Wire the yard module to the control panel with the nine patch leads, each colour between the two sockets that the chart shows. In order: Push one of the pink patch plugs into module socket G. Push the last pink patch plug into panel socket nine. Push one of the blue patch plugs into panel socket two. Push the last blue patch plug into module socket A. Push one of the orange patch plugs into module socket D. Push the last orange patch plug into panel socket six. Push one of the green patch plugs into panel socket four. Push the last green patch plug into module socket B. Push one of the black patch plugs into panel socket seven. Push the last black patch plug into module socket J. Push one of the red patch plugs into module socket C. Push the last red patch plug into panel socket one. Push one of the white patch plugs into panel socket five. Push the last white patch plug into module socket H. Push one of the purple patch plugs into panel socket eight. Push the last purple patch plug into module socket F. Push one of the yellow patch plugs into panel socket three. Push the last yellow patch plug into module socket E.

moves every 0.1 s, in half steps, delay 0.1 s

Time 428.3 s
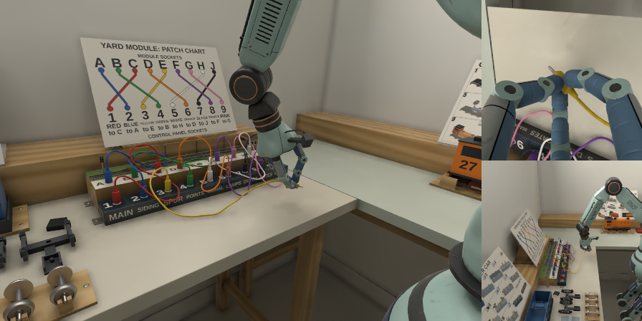C519 R531565405541591511410542485004t500494644i512504646m489504646e532435358

R477464515497506534500t500502499m515497492
R478464513497506532500i485497493
R480470511500506526500i486497493m514497493
R487478508499504520500
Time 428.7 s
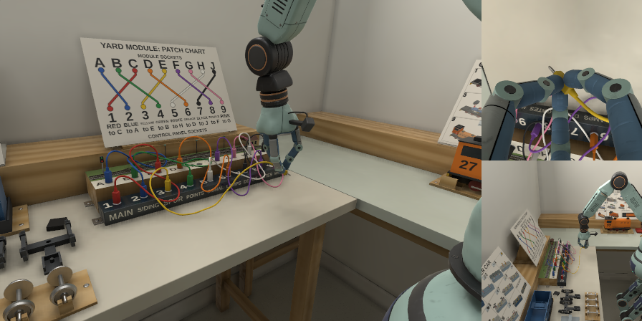C519 R525557407517598508402518490004t500494644i512504646m489504646e540429353

R493490505498502512500m515497492
R498496502i485498492
Rm515498492
Rt500501500i485498493
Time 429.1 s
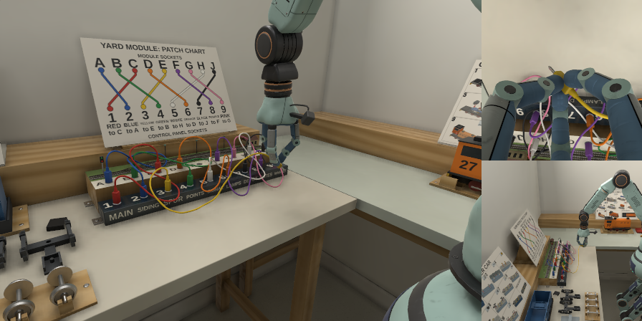C519 R523554409508599507401508492004t500494644i512504646m489504646e542427352

R498498502
R489490506501502508500
R476482512500504516500
R463470519498504524500
